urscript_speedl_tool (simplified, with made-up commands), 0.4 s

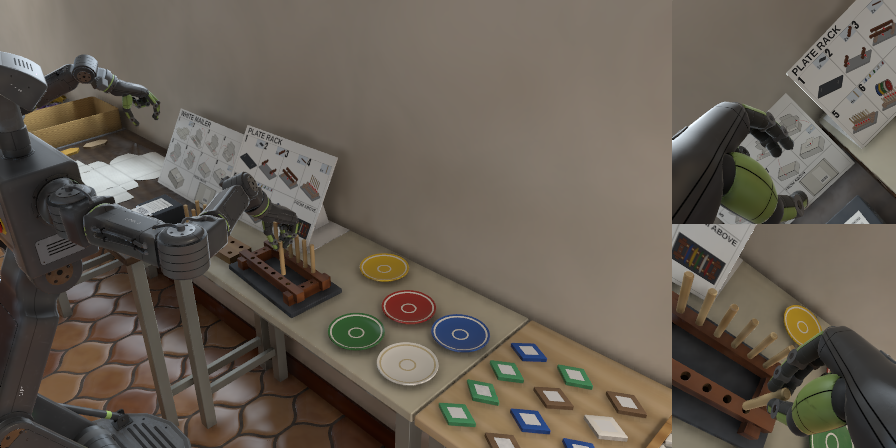R -170 824 1364, -1 100 0, 78 0 63, 5, tips 14 35 125, 23 53 125, 6 55 125, -10 42 60, -22 40 55. L -609 651 1843, 16 98 8, -86 18 -48, 44, tips 15 -17 124, 24 -76 126, 6 -76 125, -10 -40 66, -22 -39 59. Base. Camera 998, -2 49 87, 100 3 0

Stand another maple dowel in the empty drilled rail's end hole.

right: speedl(in_tool([-0.015, -0.001, 0.012, 0.00, 0.00, -0.02]), a=5)
right: rq_move(255)
right: set_thumb([0.000, -0.003, 0.001])
right: set_index([0.000, 0.000, 0.000])
right: set_middle([0.000, 0.000, 0.000])
right: set_ring([0.000, 0.000, 0.000])
right: set_little([0.000, 0.000, 0.000])
left: speedl(in_tool([-0.001, -0.001, 0.001, 0.00, 0.00, 0.00]), a=5)
left: rq_move(138)
left: set_thumb([0.000, 0.000, 0.000])
left: set_index([0.000, 0.000, 0.000])
left: set_middle([0.000, 0.000, 0.000])
left: set_ring([0.000, 0.000, 0.000])
left: set_little([0.000, 0.000, 0.000])
set_base([0.000, 0.000, 0.000])
